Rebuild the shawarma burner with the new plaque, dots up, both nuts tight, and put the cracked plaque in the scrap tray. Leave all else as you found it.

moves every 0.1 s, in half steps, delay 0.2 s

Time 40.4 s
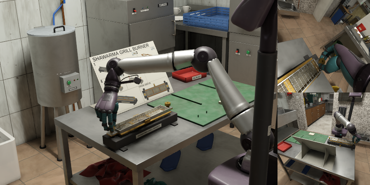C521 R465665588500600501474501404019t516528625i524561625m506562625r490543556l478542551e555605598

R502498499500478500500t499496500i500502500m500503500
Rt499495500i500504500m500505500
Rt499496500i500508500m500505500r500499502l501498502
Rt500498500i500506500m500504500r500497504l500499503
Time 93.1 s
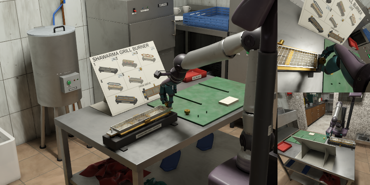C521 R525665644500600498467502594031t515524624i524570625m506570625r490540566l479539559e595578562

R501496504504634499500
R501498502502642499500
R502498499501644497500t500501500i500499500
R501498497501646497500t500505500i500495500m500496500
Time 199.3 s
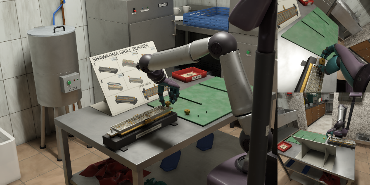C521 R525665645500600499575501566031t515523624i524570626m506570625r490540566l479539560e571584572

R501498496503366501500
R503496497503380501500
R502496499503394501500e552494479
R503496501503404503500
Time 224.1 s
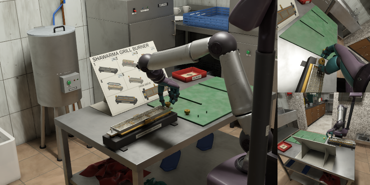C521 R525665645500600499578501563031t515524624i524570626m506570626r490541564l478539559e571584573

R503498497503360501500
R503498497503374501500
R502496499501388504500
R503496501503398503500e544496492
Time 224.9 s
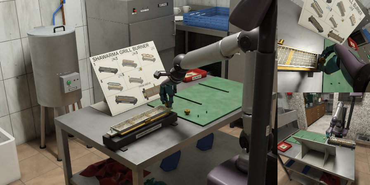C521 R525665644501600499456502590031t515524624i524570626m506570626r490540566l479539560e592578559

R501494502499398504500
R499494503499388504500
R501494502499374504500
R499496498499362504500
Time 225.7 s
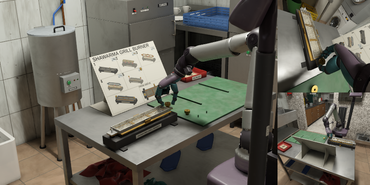C521 R525665644501600501400501492031t515524624i524570625m506570626r490540566l479539560e606586586

R504500501498354501500
R504502501497376499500t500505500i500494500m500494500
R503502501499418498500t500499500i500494500m500494500
R502502499t500499500i500494500m500499500
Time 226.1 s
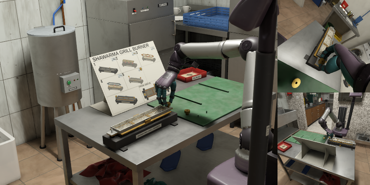C521 R525664644499600501435500424024t515527625i524566626m506566626r490540566l479539560e603600607

Rt500506498i499498499m500497498
R502502499499518498500t501514497i498495498m500494497r500501498l500500498
R502500499499564498500t501517495i498493497m500492496r500500497l501500497
R502500499499606498500t502515496m500492497
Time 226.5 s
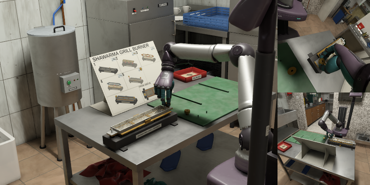C521 R525665644499600500465500406021t515527624i524562626m506563626r490540566l479539560e597606613

R502498499500632500500t502515496i499492497r500500497l501501497
R502498499500644500500t502517495i499491497m500491497r500500497
R502500499501648502500t502520494i499490497m500490496l500500498
R502500499501650502500t502521494i498490497r500500497l500500498
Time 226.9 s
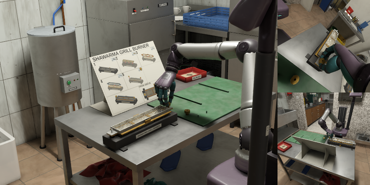C521 R525665644501600500430501429018t515529624i524562625m506563625r491540562l479540556e604599606

R504500499501650502500t503521493l500500498
R504500499501644502500m499489496r499501497l500501498
R504500501501632502500l500501498
R504500499503620501500
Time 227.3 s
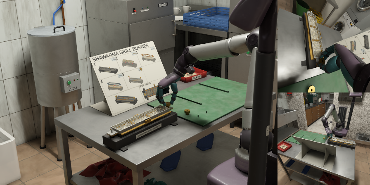C521 R525665644501600500400501499018t514529624i524561625m507563625r491540559l479540553e606585584

R504500499503608501500r500501499l500501499
R504498499503598501500
R502498499503592501500
R502500499503590501500i498489496m500489495r500502499e467496467
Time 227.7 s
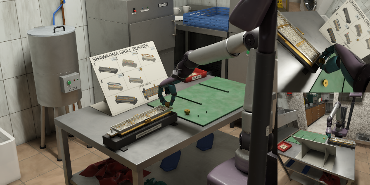C521 R525665644501600499421501561017t515530624i524562625m506563625r490541557l478541552e597579566

R502500499502592499500
R502500499502596499500e459500493
R503498501502588499500
R504498501504562499500
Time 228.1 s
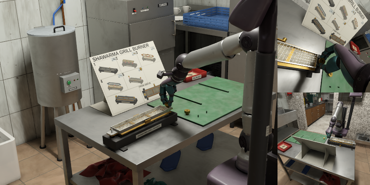C521 R525665644500600499458501591018t514530624i524562625m506563625r490543556l478542551e592578560

hold
R504498501
R504498501500506500500
hold
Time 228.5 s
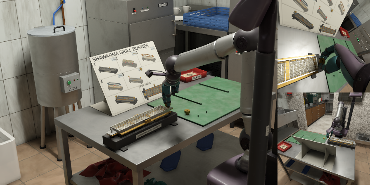C521 R525665644500600500494500600018t513530624i524562625m507563625r490543556l478542551e588578560

hold
R504498501500504500500
R504498499500518500500t505520494i498490497
R504498499500534500500
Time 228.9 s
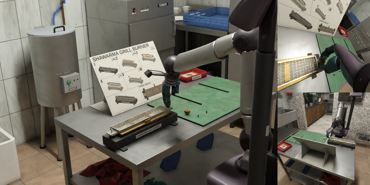C521 R525665644500600500497500600018t514530624i524562625m507563625r490543556l478542551e588578560

R504498499500548500500
R504498499500556500500
R504498499500558500500
R504498499500560500500
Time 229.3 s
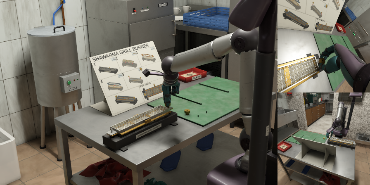C521 R525665644500600500510500600018t514530624i524562625m507563625r490543556l478542551e586578561

R502498499499560498500t506521493
R502500499499560498500
R504500499499560498500
R504498499500560500500
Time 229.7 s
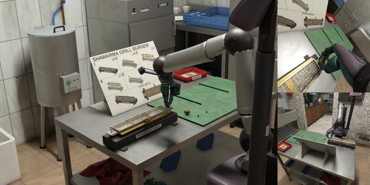C521 R525665644500600500540500592017t513530624i524562625m507563625r490543556l478542551e580580565

R504498499500558500500
R504500499500558500500
R504500499500558500500t509521493
R504498499500558500500
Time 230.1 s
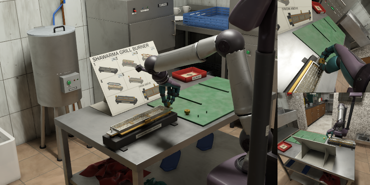C521 R525665644500600500566500575017t513530624i525562625m507563625r490543556l478542551e574582570

R504498499500542500500
R502500499500526500500
hold
R502498499500494500500
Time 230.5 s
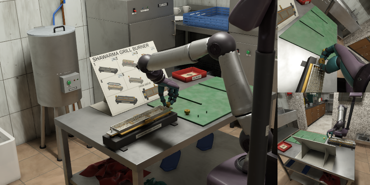C521 R525665644500600500585500553017t512530624i525561625m507563625r490543556l478542551e568585574

R504498499500492500500t511521493
hold
hold
hold
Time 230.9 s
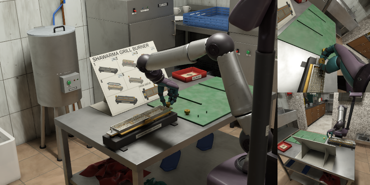C521 R525665644500600500586500551017t513530624i525562625m507563625r490543556l478542551e567586574

R502498499500496500500t506514496i498493498m499493497
R502498499500490500500t501503499i500498499m500498499
Rt499499500i500502500m500502500
Rt500497500i500504500m500504500
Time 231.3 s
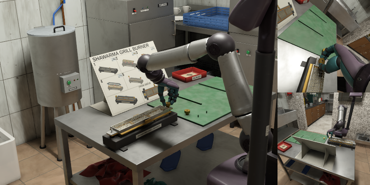C521 R525665644500600500585500553018t515529624i525562625m507563625r490543556l478542551e568585573

Rt500494500i500507500m500507500r500499501l500500501
Rt501493500i499508500r500498504l501498503
Rt501497500i499505500r500499503l500499503
Ri499501500r500499506l500498505
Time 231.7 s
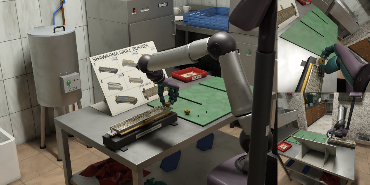C521 R525665644500600500583500556026t514526624i525566625m507567625r490543556l478542551e569585573

Rl500499503
R504486501500498500500t500499500i500501500m500502500l500500503
R504460501501494502500i500502500r500500502l501500502
R510440503501480502500r500500502
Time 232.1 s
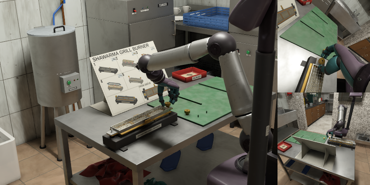C521 R525665644500600500583500556033t515523624i524571625m507571625r490541562l478539557e568585573

R519440506501456502500r500500502
R528452507500434500500l500500501
R535468509500420500500r500499501
R536478510502414499500
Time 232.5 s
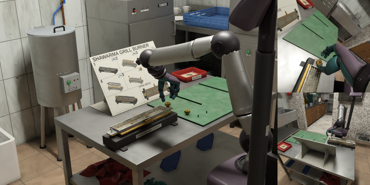C521 R526658645499600501578500563036t515522624i524573625m507572625r490541565l479539558e572583570

R536486510502412499500
R536492510502410499500
R536494510502410499500
R536496510502410499500
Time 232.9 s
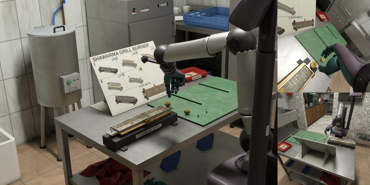C521 R531654646500600500544500590036t515522624i524573625m507572625r490540566l479539559e584579562

R535496509500410500500
R536498510500412500500
R536500510503414501500
R536502512503416501500
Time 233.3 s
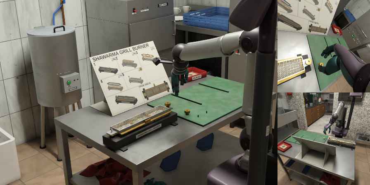C521 R536654648500600499497501600036t515522624i524573625m507572625r490540566l479539559e592577554

R535506513503416501500
R535510513503416501500
R533518514503414501500
R532530512503414501500
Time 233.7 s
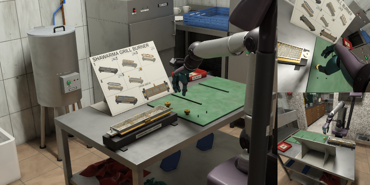C521 R541655649500600499453501588036t515522624i524573625m507572625r490540566l479539559e595577551

R530550512503416503500
R528570511501424504500
R520578508501446502500
R512574504501468502500
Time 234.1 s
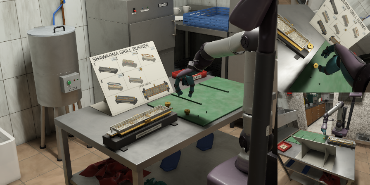C521 R546659651501600500420501560036t515522624i524573625m507572625r490540566l479539559e593577558

R506552500
hold
hold
hold
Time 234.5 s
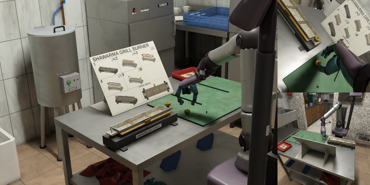C521 R548670652500600500408500539036t515522624i524573625m507572625r490540566l479539559e592579568

hold
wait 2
R501516502
R500534506
R500546506
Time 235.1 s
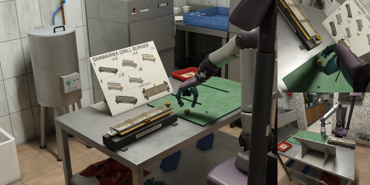C521 R548672652500600500408499538036t515522624i524573625m507572625r490540566l479539559e592579569

R501544504
R502532499
hold
hold
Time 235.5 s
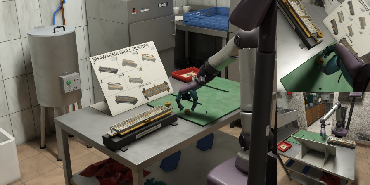C521 R548677653500600500408500538036t515522624i524573625m507572625r490540566l479539559e592580572

Rt500505500i500495500m500495500
hold
Ri500495500m500495500
Rt500504500i500495500m500495500
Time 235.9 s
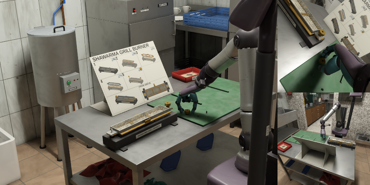C521 R548680653500600500408500538034t515523624i524571625m507571625r490540566l479539559e592581573

Rt500504500i500495500m500495500
Rt500504500i500495500m500495500
Rt500499500i500494500m500499500
Rt500505499i499498499m499498499
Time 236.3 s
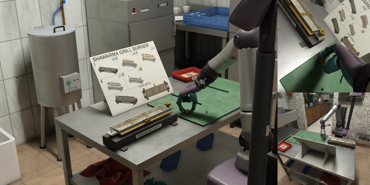C521 R548680653500600500408500539022t515528624i524565626m507565625r490540566l479539559e592581573

Rt501511497i499496498m499496498r500500498l500500498
Rt502514496m500495498r500500497l501500497
Rt501510498r500500497
Ri499494499m500495498r500500497l501501498
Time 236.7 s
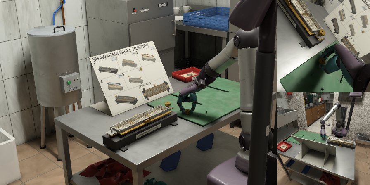C521 R548680653500600500408500538020t515528624i524563625m506563625r490540565l479539559e592581573

Rr500500497l500500498
Rt501510497r500500497l500500498
Rt501511497r500500497l500500498
Ri499494498m500495498r500501497l500501498
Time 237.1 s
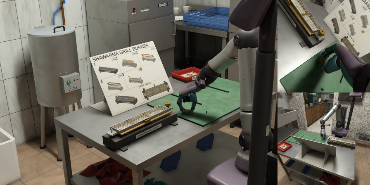C521 R548680653500600500408500539019t515529624i524563626m506563625r490540561l479540555e592581573

Rl500501498
Rt501511497l500501498
Rr499501498
R500480500t502512497m500494498l500501499
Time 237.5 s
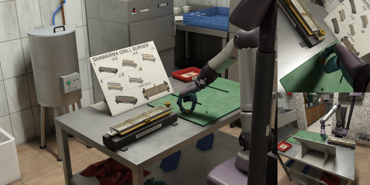C521 R548680653500600500408500538019t515529624i524563626m506563625r491540558l479541553e592581573

R500448500r500501499
R497412497500498500500r500502499
R493382492500494500500i499493498
R474376475500480500500
